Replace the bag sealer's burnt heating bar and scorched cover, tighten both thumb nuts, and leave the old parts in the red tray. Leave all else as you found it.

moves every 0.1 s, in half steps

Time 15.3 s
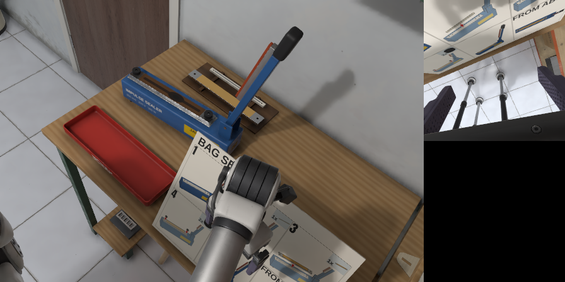C554 R528669314500600499561500421110e485628237

hold
hold
B500503499
B500506498
B499509496
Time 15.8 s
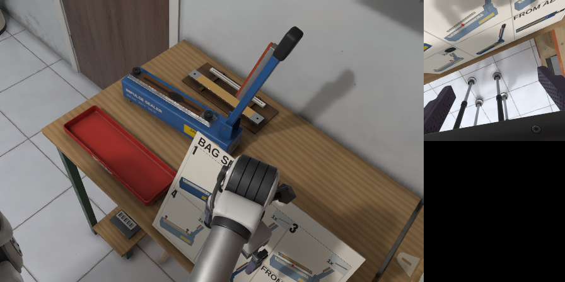C554 R528670315500600499560500420110e484628238

B499512495
B499515494
B499518493
B499521492
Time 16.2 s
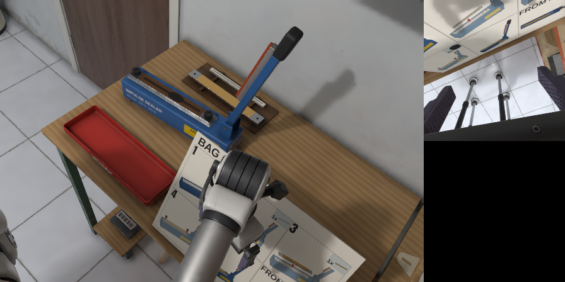C554 R524670317500600499559500419110e480628240

B499524491
B499526490
B498528489
B498531488
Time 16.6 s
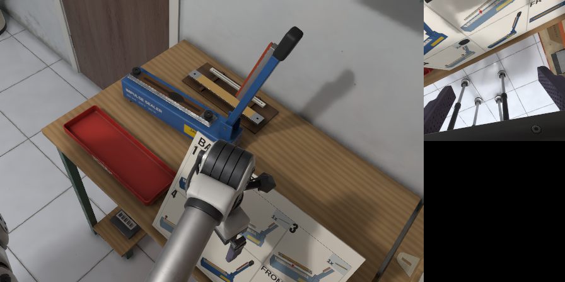C554 R519670321500600499557500418110e473628245

B498534487
B498536487
B498538486
B498539485
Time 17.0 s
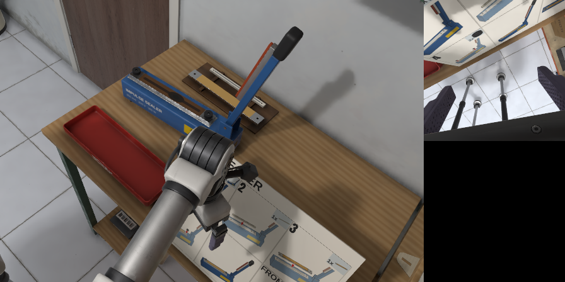C554 R512670327500600499554500416110e463628253

B498541484
B498543483
B498545483
B498546482
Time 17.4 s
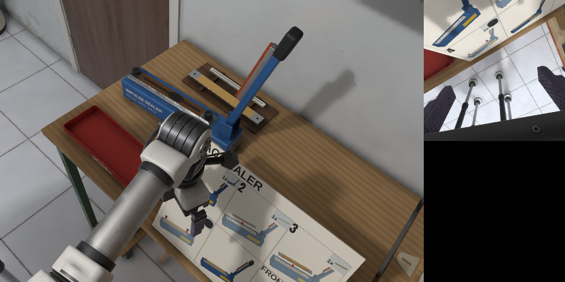C554 R505670333500600499550500413110e451628262

B498547482
B498548482
B498549482
B497549481
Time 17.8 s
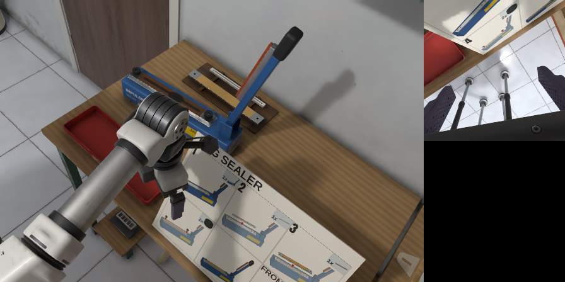C554 R495670342500600499545500411110e439628273

B497549480
B498549481
B498550481
B498550481
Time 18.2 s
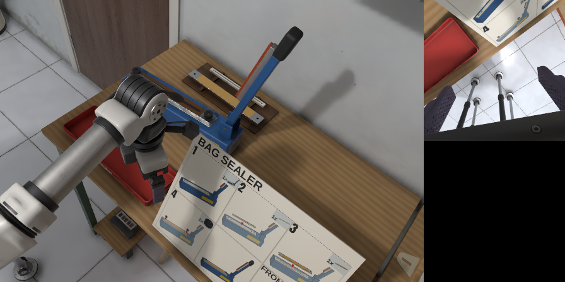C554 R486670351499600499540500408110e427628285

B497549481
B498548482
B498547482
B498547482
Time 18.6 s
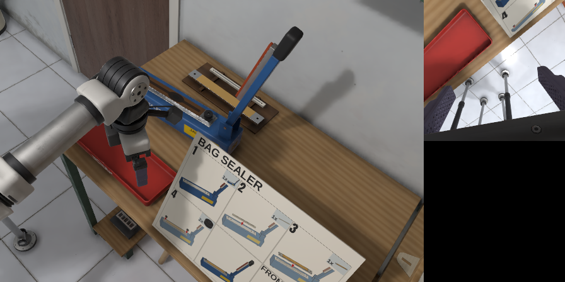C554 R478670360500600499535500406110e415628298

B498545482
B498544483
B498542484
B498541484
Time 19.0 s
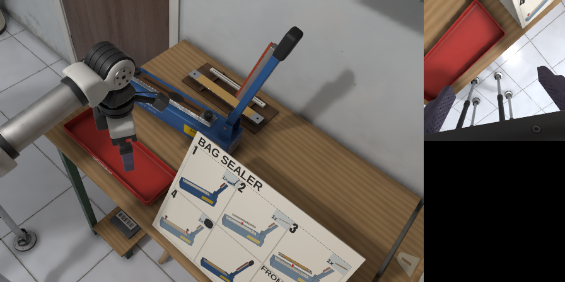C554 R471670369499600499531500405110e406628310

B498539485
B498538486
B498535487
B498533487
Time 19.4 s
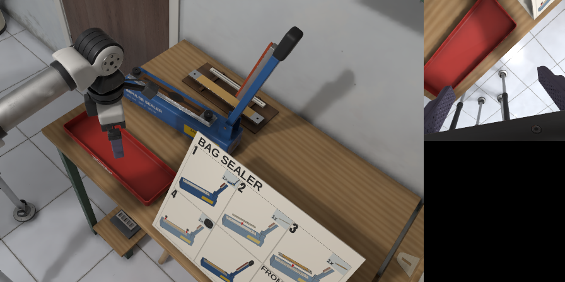C554 R466669377499600499527500404110e398628320

B498530488
B498528489
B499525490
B499523491
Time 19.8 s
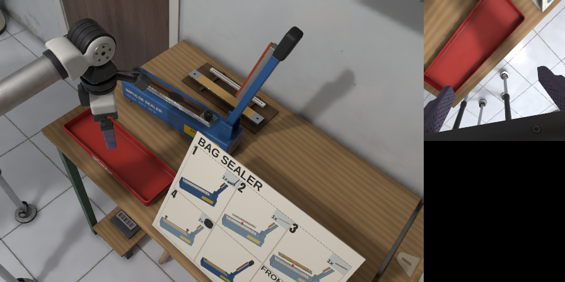C554 R462669383500600499524500403110e392628328

B499520493
B499517494
B499514495
B499511495
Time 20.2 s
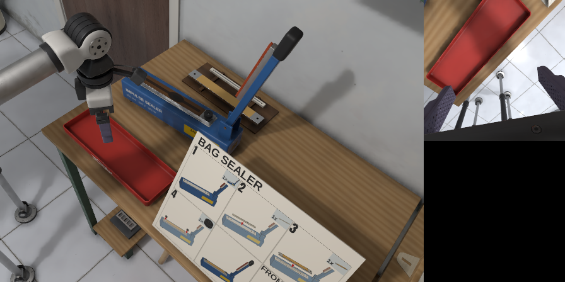C554 R460670386499600499522500403110e389628334

B499508497
B500505498
hold
B501503497
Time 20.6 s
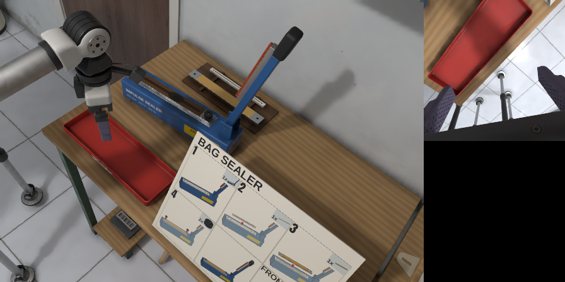C554 R460670387499600499522500402110e388628335

B501506492
B502511486
B503516481
B505520476
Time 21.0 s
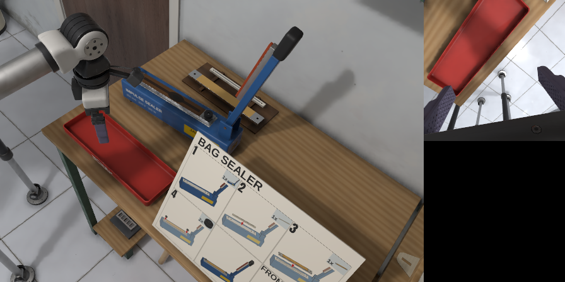C554 R459670385499600500518500402110e385628336

B506525471
B507528466
B508532462
B509535458
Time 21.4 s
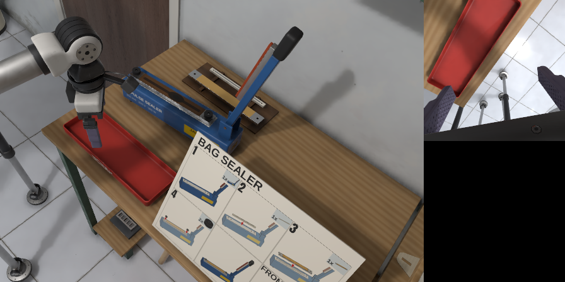C554 R457669382499600500508500400110e379628340

B510538455
B510540451
B511543448
B512545446
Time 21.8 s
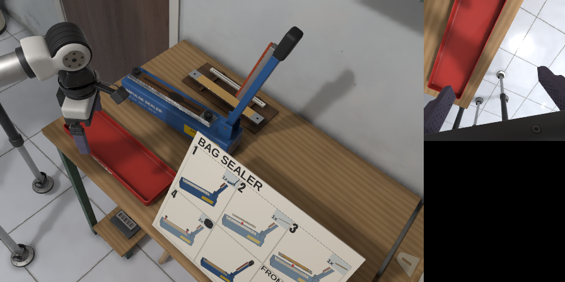C554 R453669378499600500494500400110e371628347

B513546445
B513546444
B512547443
B512547443
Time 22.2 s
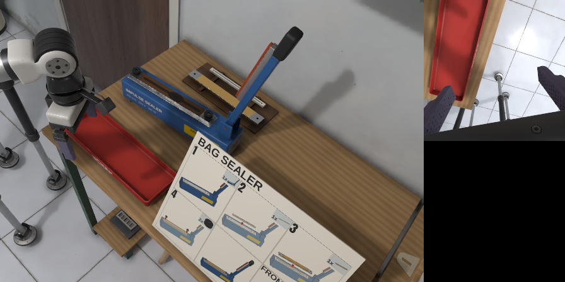C554 R449670374499600500479500402110e363628356

B512547443
B513545445
B512544446
B511542449
